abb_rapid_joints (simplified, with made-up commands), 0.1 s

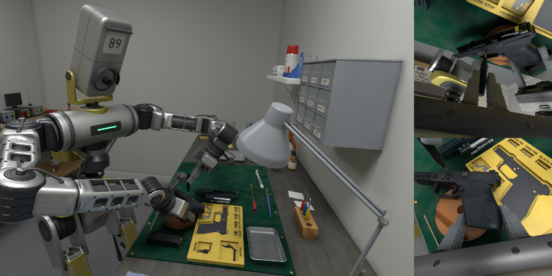R joints 84 29 -104 104 -80 32 -27, 396 62 934, -2 71 -71, 100 3 0, 57. L joints 76 47 -72 100 -63 100 91, 359 152 1018, -47 -32 -82, 56 -83 0, 13. Torso joints 440. Base. Camera 842 -518 1401, -51 82 -27, 84 54 4
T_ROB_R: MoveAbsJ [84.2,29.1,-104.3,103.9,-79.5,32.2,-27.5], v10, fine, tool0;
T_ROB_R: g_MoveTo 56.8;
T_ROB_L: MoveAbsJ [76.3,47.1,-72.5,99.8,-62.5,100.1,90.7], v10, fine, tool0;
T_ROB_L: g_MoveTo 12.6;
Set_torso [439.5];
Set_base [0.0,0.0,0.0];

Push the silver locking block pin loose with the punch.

T_ROB_R: MoveAbsJ [84.2,29.1,-104.3,104.0,-79.6,32.1,-27.5], v10, fine, tool0;
T_ROB_R: g_MoveTo 46.8;
T_ROB_L: MoveAbsJ [77.0,47.1,-72.1,99.9,-61.9,100.6,91.4], v30, fine, tool0;
T_ROB_L: g_MoveTo 0.1;
Set_base [-0.1,0.1,0.0];
